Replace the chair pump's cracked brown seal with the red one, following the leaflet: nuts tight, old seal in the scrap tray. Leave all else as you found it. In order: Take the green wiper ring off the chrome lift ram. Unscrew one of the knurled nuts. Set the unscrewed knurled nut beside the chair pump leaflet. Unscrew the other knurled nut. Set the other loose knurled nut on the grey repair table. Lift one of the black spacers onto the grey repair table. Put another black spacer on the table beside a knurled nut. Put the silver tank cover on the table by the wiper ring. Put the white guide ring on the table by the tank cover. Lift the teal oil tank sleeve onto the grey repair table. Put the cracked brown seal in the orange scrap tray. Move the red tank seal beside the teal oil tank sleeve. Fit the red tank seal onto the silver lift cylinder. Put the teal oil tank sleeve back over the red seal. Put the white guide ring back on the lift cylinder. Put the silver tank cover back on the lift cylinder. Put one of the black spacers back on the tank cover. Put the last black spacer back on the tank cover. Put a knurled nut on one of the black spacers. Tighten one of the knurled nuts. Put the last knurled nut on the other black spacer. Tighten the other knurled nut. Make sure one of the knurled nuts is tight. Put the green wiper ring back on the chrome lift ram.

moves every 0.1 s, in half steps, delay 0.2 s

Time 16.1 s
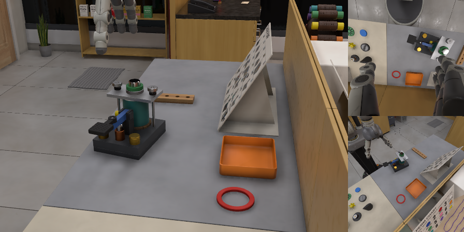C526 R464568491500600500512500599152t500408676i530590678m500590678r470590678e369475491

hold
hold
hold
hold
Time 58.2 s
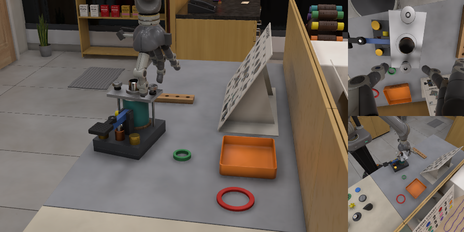C526 R483618543501600502538498592085t500443676i530622660m500552678r470624658e406496507

Rt500505500m500495500
Rt500505500m500495500
Rt500505500m500495500
Rt500505500m500495500
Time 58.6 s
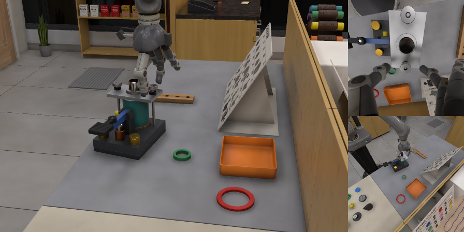C526 R483618543501600502538498592075t500448676i530622660m500546678r470624658e406496507

Rt500505500m500495500
Rt500505500m500495500
Rt500505500m500495500
Rt500505500m500495500
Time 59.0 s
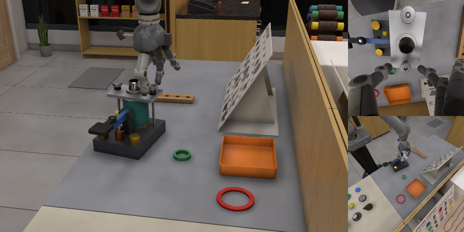C526 R483618543501600502538498592064t500453676i530622660m500540678r470624658e406496507

Rt500505500m500495500
Rt500505500m500495500
Rt500505500m500495500
Rt500505500m500495500
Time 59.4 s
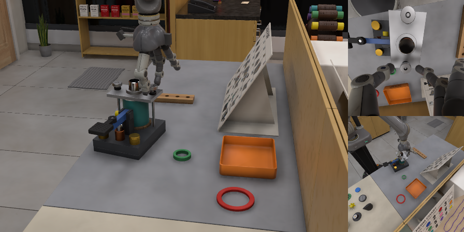C526 R483618543501600502538498592053t500458676i530622660m500534678r470624658e406496507

Rt500505500m500495500
Rt500505500m500495500
Rt500505500m500495500
Rt500505500m500495500
